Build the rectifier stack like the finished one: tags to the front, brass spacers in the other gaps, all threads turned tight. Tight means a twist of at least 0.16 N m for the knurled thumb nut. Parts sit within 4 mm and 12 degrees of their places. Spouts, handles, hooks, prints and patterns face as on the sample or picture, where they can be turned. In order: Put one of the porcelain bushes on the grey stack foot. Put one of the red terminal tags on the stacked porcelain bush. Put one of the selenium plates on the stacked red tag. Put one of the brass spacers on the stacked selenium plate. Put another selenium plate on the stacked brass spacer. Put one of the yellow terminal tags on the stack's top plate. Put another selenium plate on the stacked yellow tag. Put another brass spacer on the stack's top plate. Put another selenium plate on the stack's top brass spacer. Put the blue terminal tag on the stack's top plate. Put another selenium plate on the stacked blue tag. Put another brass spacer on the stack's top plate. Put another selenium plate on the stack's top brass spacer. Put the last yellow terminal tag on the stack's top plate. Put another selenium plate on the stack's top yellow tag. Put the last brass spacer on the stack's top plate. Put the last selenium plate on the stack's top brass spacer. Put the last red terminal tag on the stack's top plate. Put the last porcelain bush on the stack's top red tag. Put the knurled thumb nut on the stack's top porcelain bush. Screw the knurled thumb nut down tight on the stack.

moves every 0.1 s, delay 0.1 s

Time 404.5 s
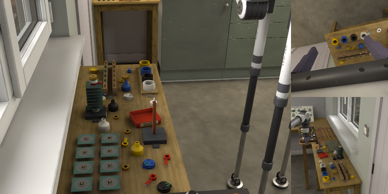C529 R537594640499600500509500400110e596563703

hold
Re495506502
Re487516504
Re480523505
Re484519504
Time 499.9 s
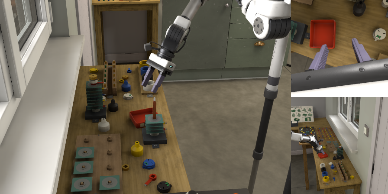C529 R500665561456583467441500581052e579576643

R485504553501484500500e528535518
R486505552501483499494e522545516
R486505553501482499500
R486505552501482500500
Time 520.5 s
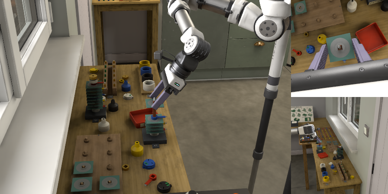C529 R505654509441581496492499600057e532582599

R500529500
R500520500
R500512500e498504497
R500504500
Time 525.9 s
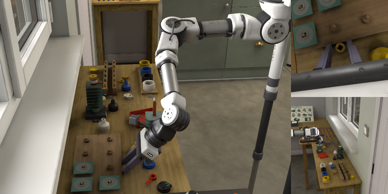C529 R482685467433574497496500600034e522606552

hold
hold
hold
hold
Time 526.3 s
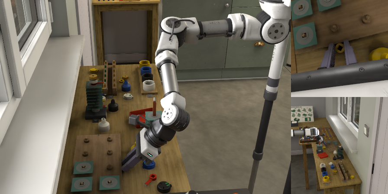C529 R482685467433574497496500600021e522606552

hold
R500497500500500500490
R501492500
R504483500500498500500
R507474501500494500500
R512465505500490500500
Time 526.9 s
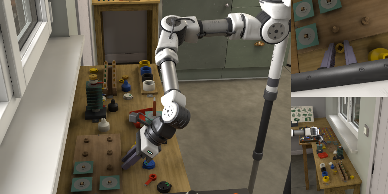C529 R482682467433574497495500600021e522604553

R515459511500487500500
R518460520500485500500
R518463529500483500500e507464551
R518466537500483500500
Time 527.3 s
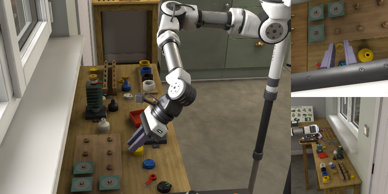C529 R488667471434574486478500598021e522593565

R518467541500483499500
R518468542500483499500
R518470542500483499500e528480567
R518470541500483500500e532491568
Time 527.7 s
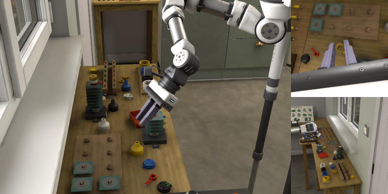C529 R495654486440574471456500590021e529580589

R518472540499483500500e536500566
R516479536499485500500e536505559
R513487530500487500500e532504545
R509496520500491500500e523501529
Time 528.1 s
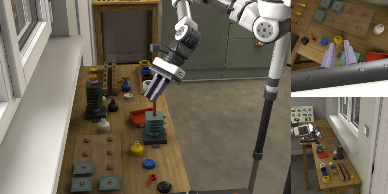C529 R503643502448574458437500578021e543578615

R505501512500494499500e514499515
R502503505
hold
hold
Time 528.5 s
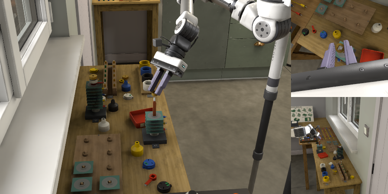C529 R505642508453574453430500571021e550578623

hold
R500501499
R500503499
R500507498500501500500
R500510498
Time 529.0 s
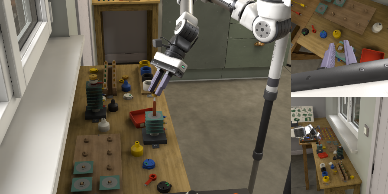C529 R505643508452574453430500571021e549579623

R500514499
R499518500
R499523500
R500527500
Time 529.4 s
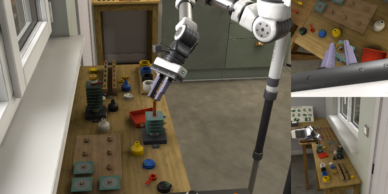C529 R505648508452575454430500572021e547583622

R500528500e494521499
R500527500e495519499
R500519500
R500511500
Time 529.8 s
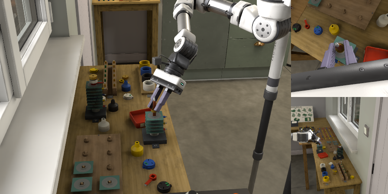C529 R505659508452574454431500572021e545592622

R500504500
hold
hold
R501500500500500500511
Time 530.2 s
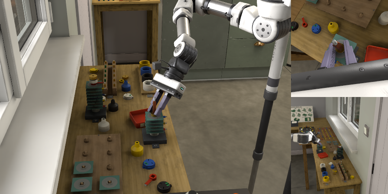C529 R505662508452574454431500572021e544594622

hold
R500500500
hold
hold
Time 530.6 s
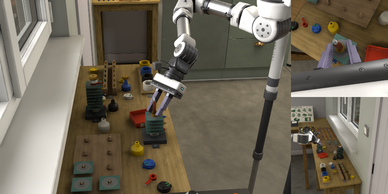C529 R505662508452574454431500572032e545594622

hold
R503495503
R506488506
R512476512
R516466516e522469514
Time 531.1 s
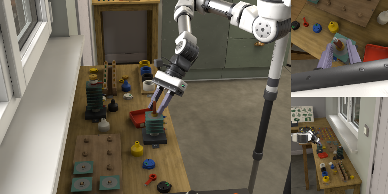C529 R506659509452574454431500572032e546593623

R519459518e529461517
R518460514500501500500e527462512
R510469502501504499500
R499481486501506499508
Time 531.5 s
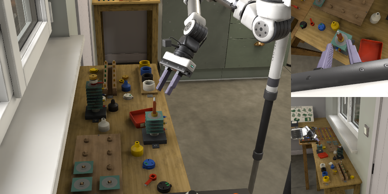C529 R514644515451574454431500573032e556579629

R487495468502508498500
R479504457502510497513
R476508451502511497500e453500437
R475509450502511498505
